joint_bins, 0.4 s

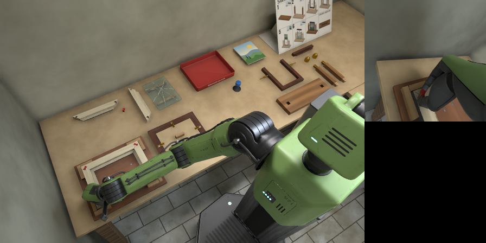R joints 16 30 94 -87 54, 525 -419 870, 0 1 -100, 56 -83 -1, 5, tips 15 31 124, 16 59 125, 7 45 64, -10 42 57. Torso joints 730. Base. Camera 457 17 1922, -33 -43 -84, -80 60 1

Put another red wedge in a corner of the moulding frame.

128 129 131 125 128 0 128 128 128 128 128 128 128 128 128 128 128 128 128 128 128 128
